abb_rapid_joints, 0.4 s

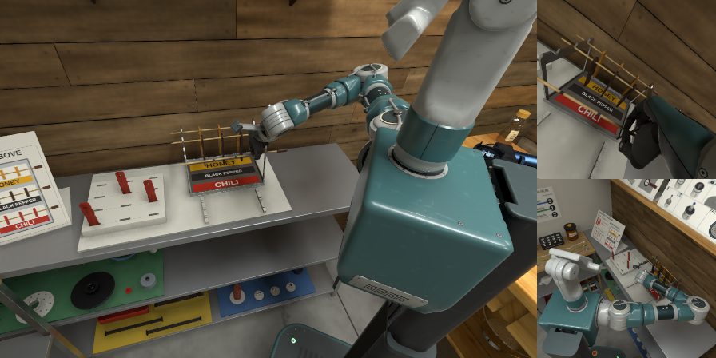R joints 73 79 -87 134 40 -92 111, 428 -318 191, 7 2 -100, 61 -79 2, 0, tips 18 38 105, 19 53 107, 6 44 66, -10 42 59, -22 41 53. Torso joints 757. Base. Camera 146 370 760, 23 -71 -67, -93 -37 7
MoveAbsJ [72.6,78.8,-87.4,133.5,39.9,-91.7,111.2], vmax, fine, tool0;
g_MoveTo 0.0;
Set_thumb [17.7,37.6,105.2];
Set_index [19.1,52.5,107.2];
Set_middle [6.3,44.2,65.8];
Set_ring [-9.9,41.7,58.6];
Set_little [-21.8,41.1,53.0];
Set_torso [757.5];
Set_base [0.0,0.0,0.0];

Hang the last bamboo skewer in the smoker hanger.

MoveAbsJ [75.6,82.5,-83.1,127.6,46.5,-87.4,101.4], vmax, fine, tool0;
g_MoveTo 0.4;
Set_thumb [17.5,39.9,104.2];
Set_index [19.9,51.0,106.4];
Set_ring [-10.1,41.2,58.8];
Set_little [-21.1,40.3,53.8];
Set_base [0.1,0.0,0.0];
